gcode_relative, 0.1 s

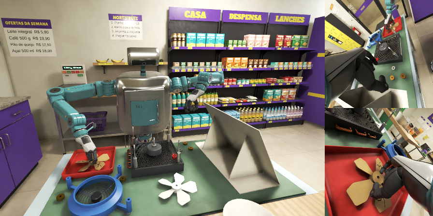R 494 -310 802, 1 0 -100, 87 50 1, 21, tips 16 22 106, 17 70 109, 6 44 63. L 419 238 995, 0 -1 -100, -57 82 -1, 25, tips 17 -19 107, 17 -74 107, 6 -43 74. Base. Camera 1264 -113 1291, -94 20 -28, 21 98 -1

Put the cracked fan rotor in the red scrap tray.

T1 G91 G1 X-0.1 Y0.2 Z5.2 A0.0 B0.0 C0.0 S23.2
T1 M100 (thumb) -0.1 -1.0 0.0
